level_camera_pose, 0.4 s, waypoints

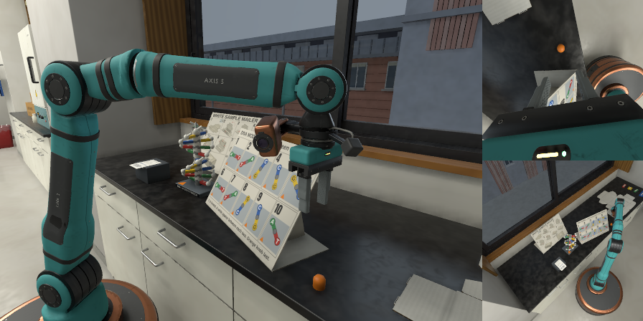R 147 241 513, 1 100 -1, -78 0 -63, 50. Base. Camera 1231, 0 28 96, 100 1 0
R537560378501600499422500437050 B500500500

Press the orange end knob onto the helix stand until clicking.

R542594372500600500426500432050
